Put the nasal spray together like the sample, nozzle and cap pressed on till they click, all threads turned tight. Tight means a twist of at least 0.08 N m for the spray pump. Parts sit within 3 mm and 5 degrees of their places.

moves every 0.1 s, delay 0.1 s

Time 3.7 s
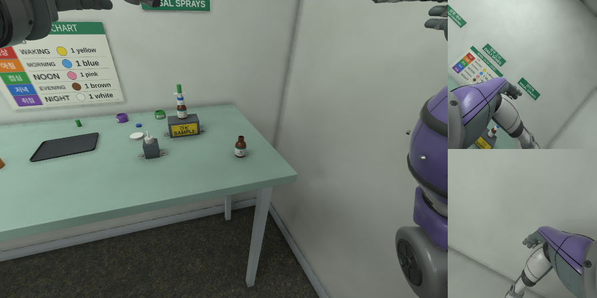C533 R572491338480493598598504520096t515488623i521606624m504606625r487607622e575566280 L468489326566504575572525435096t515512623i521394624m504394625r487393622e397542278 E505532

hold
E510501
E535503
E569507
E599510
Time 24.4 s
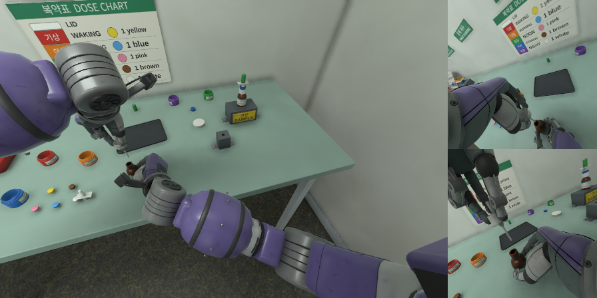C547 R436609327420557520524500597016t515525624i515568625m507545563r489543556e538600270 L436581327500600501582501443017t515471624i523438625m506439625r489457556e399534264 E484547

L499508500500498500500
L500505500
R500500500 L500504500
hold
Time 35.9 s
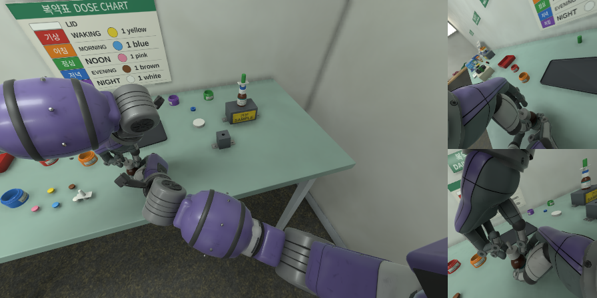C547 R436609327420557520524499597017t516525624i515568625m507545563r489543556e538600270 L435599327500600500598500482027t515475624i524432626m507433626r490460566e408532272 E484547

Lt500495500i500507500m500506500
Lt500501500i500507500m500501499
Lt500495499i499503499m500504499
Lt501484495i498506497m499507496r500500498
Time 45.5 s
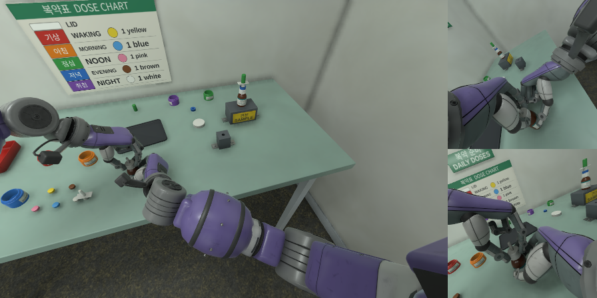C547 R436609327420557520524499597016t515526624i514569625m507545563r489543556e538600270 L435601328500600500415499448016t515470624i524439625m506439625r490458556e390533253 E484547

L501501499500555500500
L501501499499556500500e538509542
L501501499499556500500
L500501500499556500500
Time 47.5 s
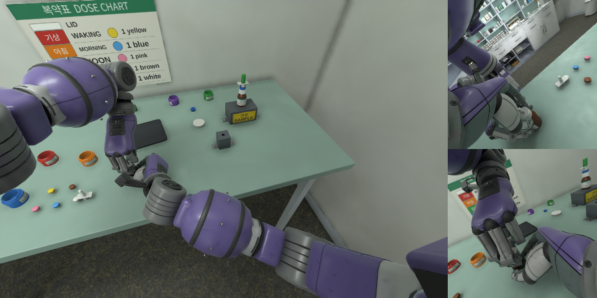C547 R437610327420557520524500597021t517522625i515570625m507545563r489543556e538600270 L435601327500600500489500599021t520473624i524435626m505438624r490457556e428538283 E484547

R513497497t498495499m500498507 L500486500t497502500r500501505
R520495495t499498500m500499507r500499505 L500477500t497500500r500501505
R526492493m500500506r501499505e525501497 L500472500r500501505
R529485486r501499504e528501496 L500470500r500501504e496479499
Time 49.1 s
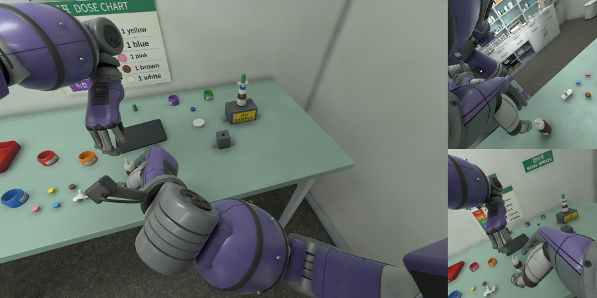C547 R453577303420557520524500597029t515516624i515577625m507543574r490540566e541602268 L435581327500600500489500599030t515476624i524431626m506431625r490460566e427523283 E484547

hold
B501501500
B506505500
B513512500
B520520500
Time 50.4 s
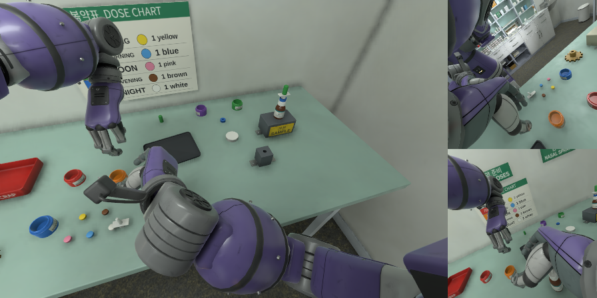C547 R453577303420557520524500597029t515516624i515577625m507543574r490540566e543602266 L435581327500600500489500599030t515476624i524431626m506431625r490460566e429523281 E484547

B524523500
B517517500
B510510500
hold
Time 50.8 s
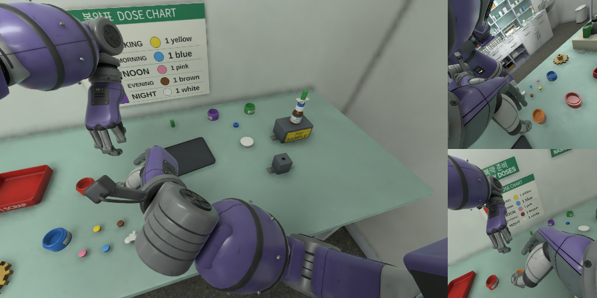C547 R453577303420557520524500597029t516516624i515577625m507543574r490540566e541602267 L435581327500600500489500599030t515476624i524431626m506431625r490460566e427523282 E484547

hold
hold
hold
hold
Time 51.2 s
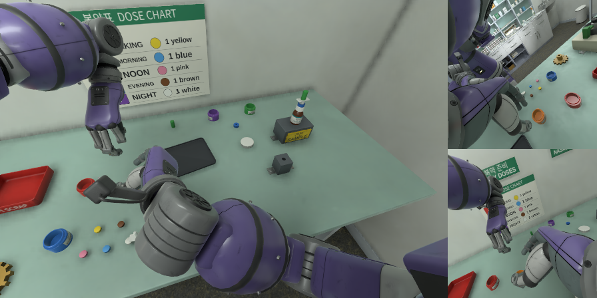C547 R453577303420557520524500597029t515516624i515577625m507543574r490540566e540602268 L435581327500600500489500599030t515476624i524431626m506431625r490460566e426523283 E484547

hold
hold
R505501506500499498500t499502500i500499500
R509503514499498496500t499505500i500495500
R515505523498496493500t500505500
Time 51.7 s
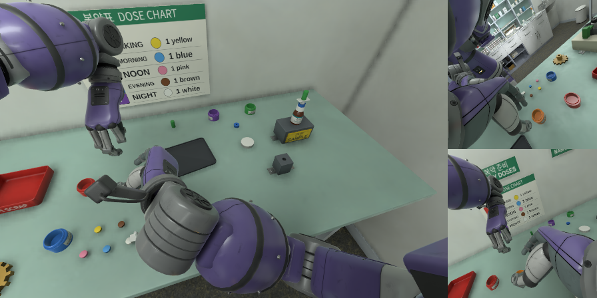C547 R454577304421559519523499597028t515517624i515576625m507543574r490540566e542601270 L435581327500600500489500599030t515476624i524431626m506431625r490460566e427523283 E484547

R519506530498495491500t500505500i500495500
R524507536498494489500t500504500e526486526
R527508540498493488500t500504499i501496499m500500499
R529508543498493487500t500501500i500499500m499500500
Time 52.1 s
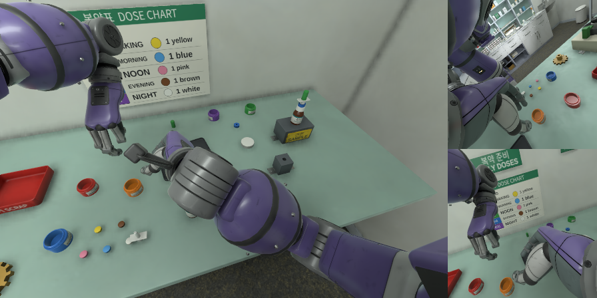C547 R463581317429569511515500599019t515523624i515571625m507543574r490540566e552596279 L435581327500600500489500599030t515476624i524431626m506431625r490460566e426523283 E484547

R529509543499493487500t500503500i500496500
R529509544499493486500t501509498i501491498m500500498r500500498
R528509542499493486500t500502500i500498500m500501500r501500500
R528509542500493487500t500497501i500504501r500500501
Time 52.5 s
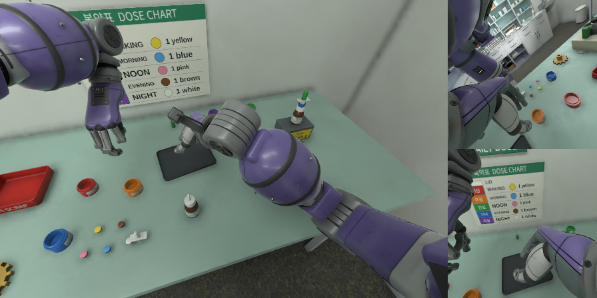C547 R474585333441581504506500600012t515527624i515566625m506543573r490540565e560590286 L435581327500600500489500599030t515476624i524431626m506431625r490460566e426523283 E484547

R528510543500493487500e518477518
R528510544500493486500m500500501r500500501
R528509543501492486500
R529510543502492486500
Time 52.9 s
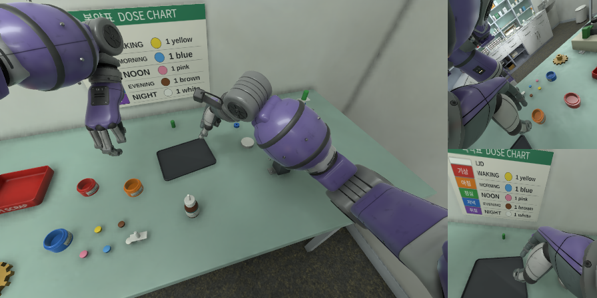C547 R488590353460592497494500600017t515525625i516570626m506544574r490540566e567578295 L435581327500600500489500599030t515476624i524431626m506431625r490460566e426523283 E484547

R529510543502493486500
R527510541502493487500
R526511539502493488500
R525512537503494488500
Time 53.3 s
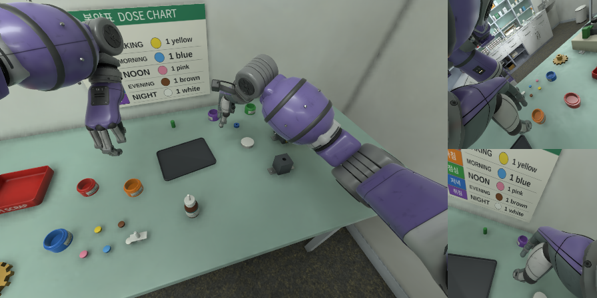C547 R499593368477597496484500599017t515524625i516570626m506544574r490540566e568572300 L435581327500600500489500599030t515476624i524431626m506431625r490460566e426523283 E484547

R521512532503495489500
R517514527503495491500
R514514522503496492500
R509514514502497493500
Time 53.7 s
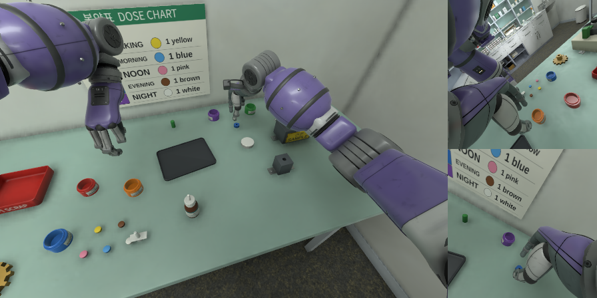C547 R510600384494600498475500597017t515524625i516570626m506544574r490540566e565567304 L435581327500600500489500599030t515476624i524431626m506431625r490460566e427523283 E484547

R505512508502497495500
R503509504
R502505502
R500502501
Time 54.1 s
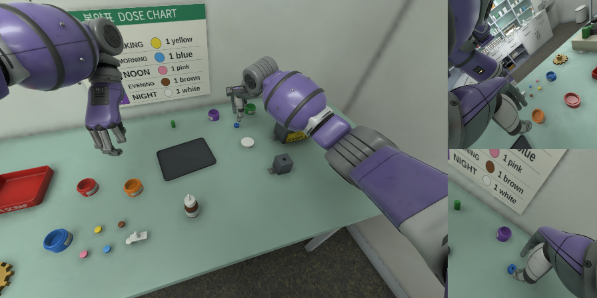C547 R512604387500600500472500596017t515524625i516570626m506544574r490540566e564567304 L435581327500600500489500599030t515476624i524431626m506431625r490460566e427523283 E484547

hold
hold
hold
R500508499500500499500
R500516499
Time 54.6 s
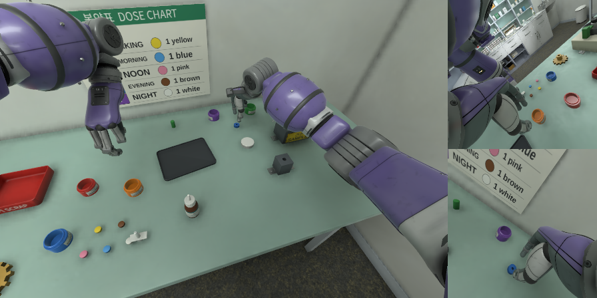C547 R512604387500600500472500596017t515524625i516570626m506544574r490540566e564567304 L435581327500600500489500599030t515476624i524431626m506431625r490460566e426523283 E484547

R500520499
R500518500
R500516500
R500512500
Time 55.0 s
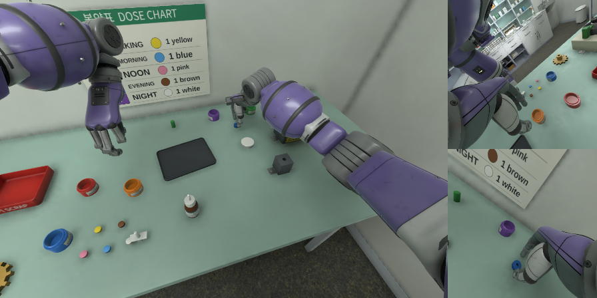C547 R512613387500600500472500596017t515524625i516570626m506544574r490540566e562570303 L435581327500600500489500599030t515476624i524431626m506431625r490460566e426523283 E484547

R500506500
hold
Ri499500500
hold
Rt500504500i500497500
Rt500506500i500495500
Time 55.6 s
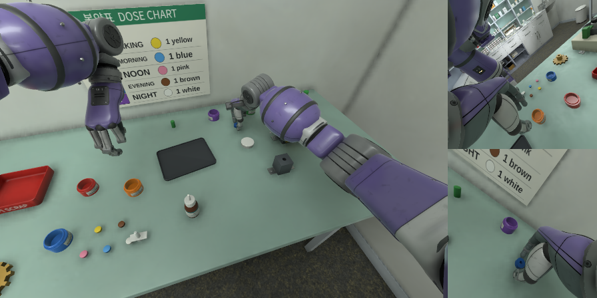C547 R512615387500600500472500596017t515524625i515569626m506544574r490540566e562570302 L435581327500600500489500599030t515476624i524431626m506431625r490460566e426523283 E484547

Ri500494500
Rt500506500i500494500
Rt500506500i500494500
Rt500506500i501493500
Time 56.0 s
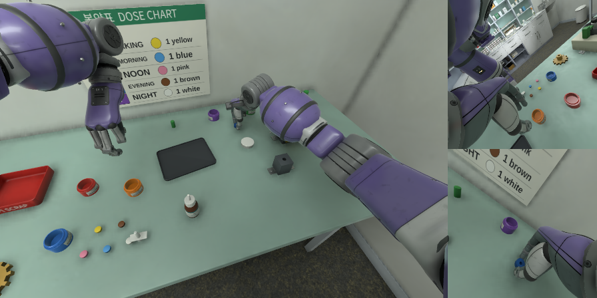C547 R512614387500600500472500596009t515530625i515563626m506544574r490540566e562570303 L435581327500600500489500599030t515476624i524431626m506431625r490460566e426523283 E484547

R500501500t500504499i500496499
Rt500509497i501492497m500500499r500500498
Rt501513495i502488495m500500497r500500497
R500499500t501515495i502487495r500500497
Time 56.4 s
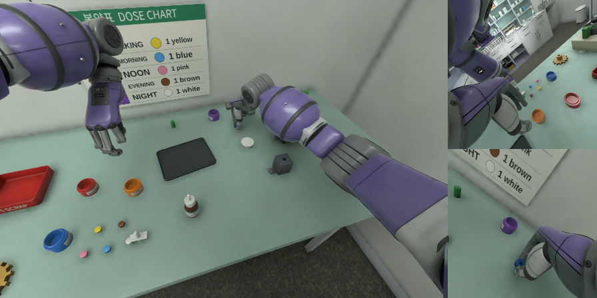C547 R512614387500600500472500596007t515530625i515561626m506544574r490540565e562570302 L435581327500600500489500599030t515476624i524431626m506431625r490460566e427523283 E484547

R500493499m500500497r500500497
R499484497500499500500m500500497r500500497
R495477488500498500500t502514496m500500497r500500497
R491475477500497500500e515497498
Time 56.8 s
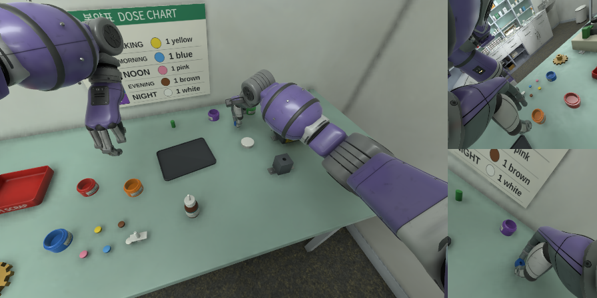C547 R511609385500600500471500596007t515531624i515561625m506544569r490541561e564569302 L435581327500600500489500599030t515476624i524431626m506431625r490460566e426523282 E484547

R487477465500496500500m500500497r500501497
R484478456499495500500
R481482451499494500500
R480484449499494500500m500500497r500501498
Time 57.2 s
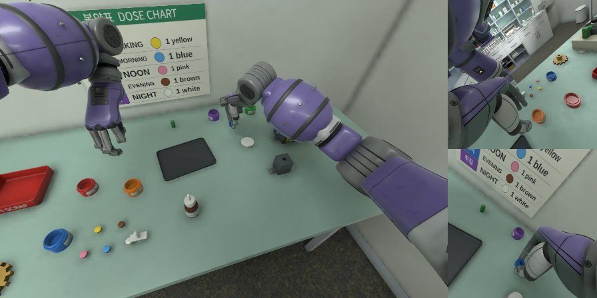C547 R505600368500600501464500593007t515531624i515561625m506544567r490541558e571571300 L435581327500600500489500599030t515476624i524431626m506431625r490460566e426523283 E484547

R480487448499494500500
R480487448499494500500
R480488447499494500500m500501498r500501499
R480488448499494500500
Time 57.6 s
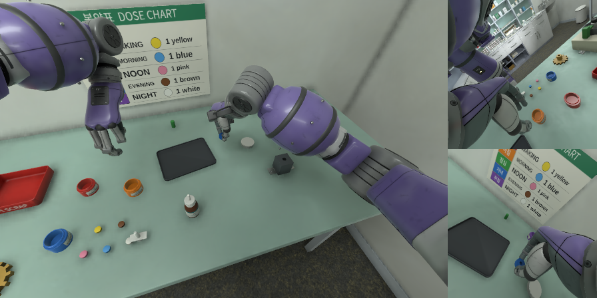C547 R496594346500600501456499590007t515531624i515561625m507544564r490543556e572573297 L435581327500600500489500599030t515476624i524431626m506431625r490460566e426523283 E484547

R480488447499494499500e492503501
R480488449499494499500e488502503
R479488448499494500500
R480489449499495500500
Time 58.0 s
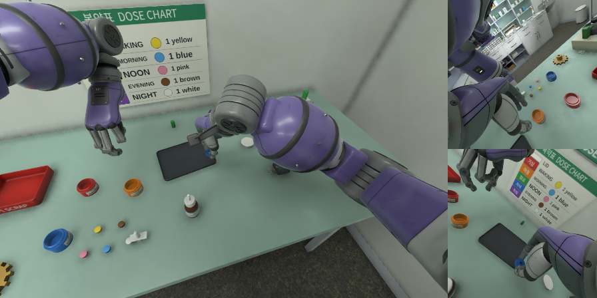C547 R488589324501600501449500586007t515531624i515561625m507545563r490543556e568575298 L435581327500600500489500599030t515476624i524431626m506431625r490460566e426523283 E484547

R482491453500495500500
R483494457500495500500e479500505
R485499463499496500500e486491509
R488503470499497500500e491487511
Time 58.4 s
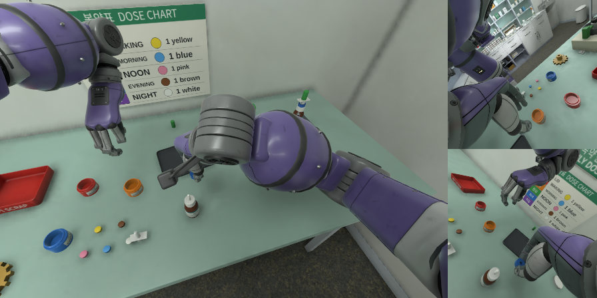C547 R481586306500600501443500582007t515531624i515561625m507545563r490543556e560575300 L435581327500600500489500599030t515476624i524431626m506431625r490460566e427523283 E484547

R493508481499497500500e497494505
R496511490e500501500
R499508496e501503497
R499505498
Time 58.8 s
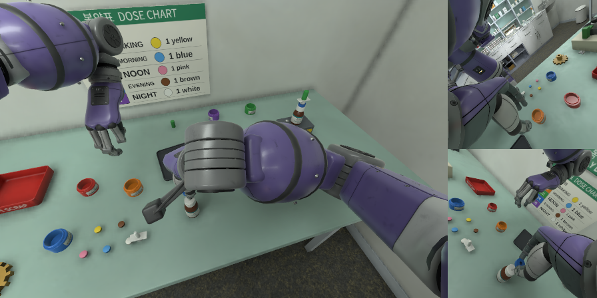C547 R479590300501600500441500581007t515531624i515561625m507545563r490543556e559574301 L435581327500600500489500599030t515476624i524431626m506431625r490460566e426523282 E484547

R500503499
hold
hold
hold
hold
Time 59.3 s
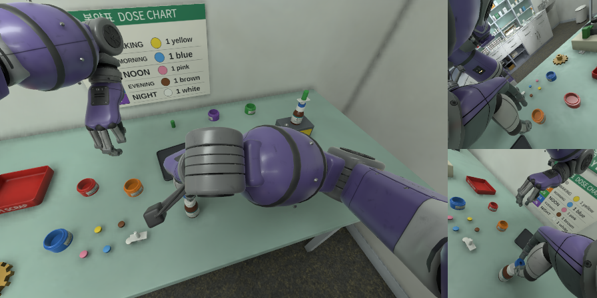C547 R479591300500600500441500581007t515531624i515561625m507545563r490543556e559575300 L435581327500600500489500599030t515476624i524431626m506431625r490460566e426523283 E484547

R500501500
R500502500500500499500
R501503500
R500503500
R500504500
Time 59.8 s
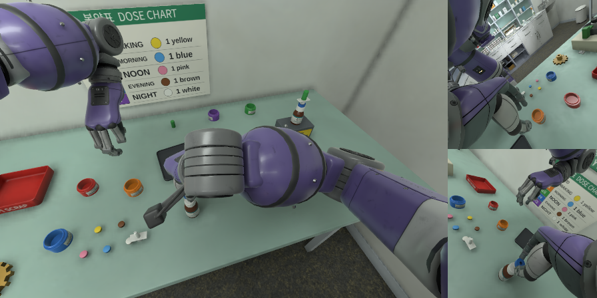C547 R480591300501600500441501581007t515531624i515561625m507545563r490543556e559575300 L435581327500600500489500599030t515476624i524431626m506431625r490460566e427523283 E484547

R500505500
hold
hold
R500500500
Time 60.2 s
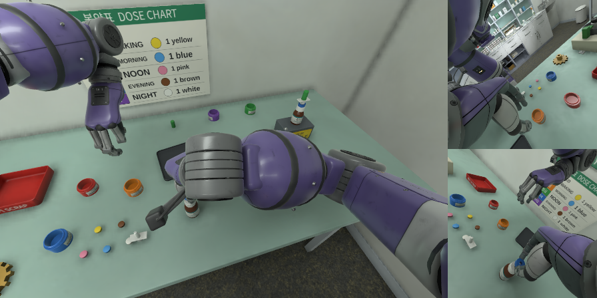C547 R479593300501600500441501581007t515531624i515561625m507545563r490543556e560576299 L435581327500600500489500599030t515476624i524431626m506431625r490460566e426523283 E484547

hold
R500501500
R500505500
R500509500
R500510500
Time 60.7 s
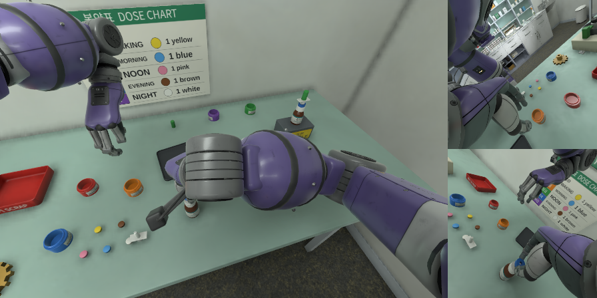C547 R480594300501600500441501581007t515531624i515561625m507545563r490543556e561576299 L435581327500600500489500599030t515476624i524431626m506431625r490460566e427523283 E484547

R500508500
R500505500
hold
hold
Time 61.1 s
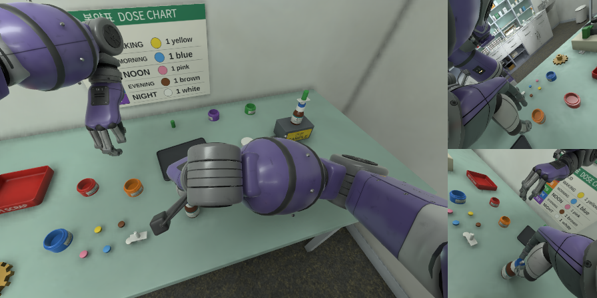C547 R479597300501600500441501581007t515531624i515561625m507545563r490543556e561577298 L435581327500600500489500599030t515476624i524431626m506431625r490460566e426523283 E484547

hold
Lt500501500i500498500
Lt499509502i498489502m499509494
Lt499521502i496477502m499522477
Lt500530499i496470498m500523462
Lt501527497i494477496m501513463
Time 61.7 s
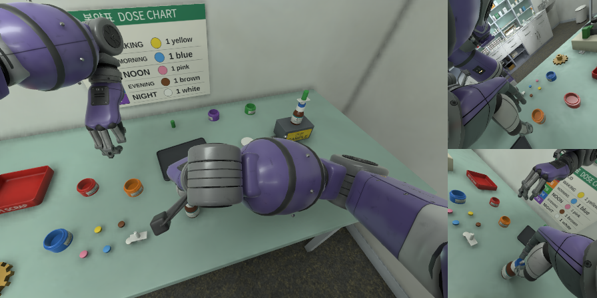C547 R479597300501600500441501581007t515531624i515561625m507545563r490543556e561577298 L435581327500600500489500599045t514491627i521412628m505449609r490460566e426523283 E484547

Li495487496m501502477
Lt500507498m501501489
Lm500501494
hold
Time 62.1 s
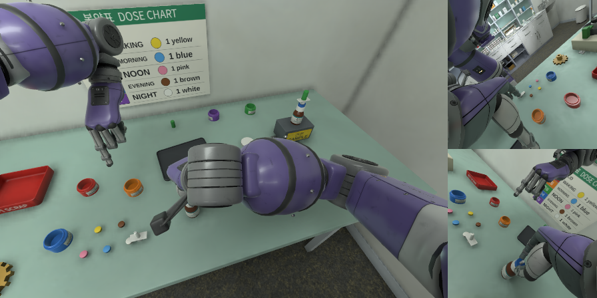C547 R479597300501600500441501581007t515531624i515561625m507545563r490543556e561577298 L435581327500600500489500599071t515512623i516394624m506456577r490460566e426523283 E484547

hold
hold
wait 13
R500500500500498500500t501509498i501493498 L501501497500497500500t500490502i499510502
Rt500501500i500499500 L502502494500493500500t500485502i499516502
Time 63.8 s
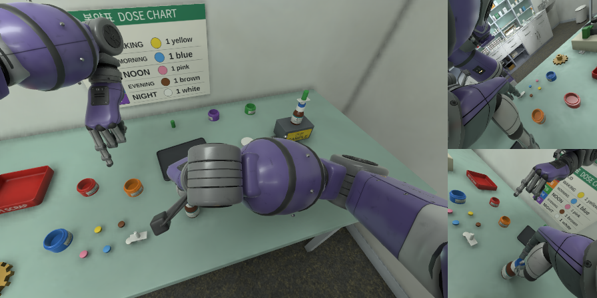C547 R479597300501600500441501581007t515531624i515561625m507545563r490543556e562577298 L435581327500600500489500599071t515512623i516395624m506457575r490460566e426523282 E484547

Rt500499500i500501500 L503503490500490500500t500485501i500516501
R500498500500502500500t500499500i500501500 L505504487500487500500t500489500i500511500
R500492500t500498500i500502500 L506505484500483500500t500491500i500511500
R501484500t500498500i500502500 L506505483500481499500t500488500i500512500
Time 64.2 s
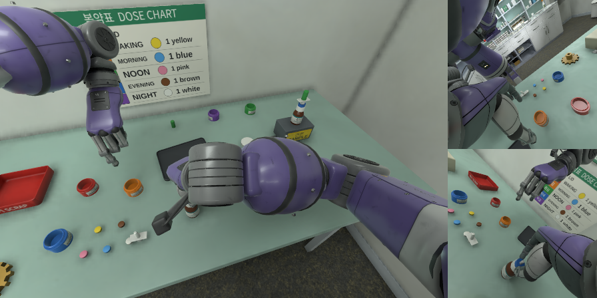C547 R480596300501600500441501581010t515529625i515564625m507545563r490543556e561577298 L437582323499600500473500596044t515494625i515414625m506457575r490460566e417522278 E484547

R504476503500503500500t500495500i500505500m500499503r500499503e494485512 L506505482500480499500t500489500i500511500e473496483
R510471509500508500500m500500504r500499505e499473518 L506505482500481499500t500490500i500512500e475495482
R522476520500513500500m500499508r500499505e516464518 L507505482500481500500t500491500i500512500e476496481
R532485529500516500500m500499507r500499505e533462512 L507506481500481500500t500491500i500506500e476498480
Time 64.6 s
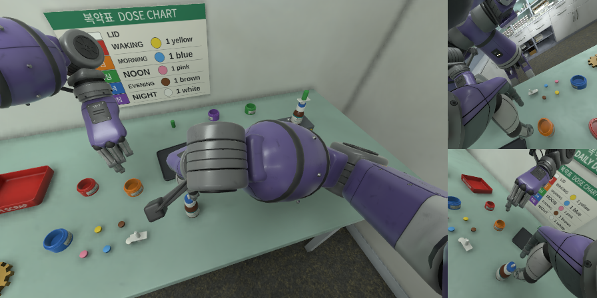C547 R483586303501600500447500585017t515525625i515568626m507545566r490542559e562567304 L439584315500600500447500585023t515481625i515429626m506457574r490460566e407520271 E484547

R539494534500518500500m500499504r500499505e540472502 L507506481500480499500t500499499i500504499e477499479
R540498535500518500500m500500503r500499504e538485494 L506505482500480499500t501491498i502512497m500500498r500500499
R540502535500518500500e535492489 L506505482500480499500t500496500i500502500m500499500r500500501
R540504536500518499500m500500502 L507506481500481500500t500493499i500505499m500500499r500500499
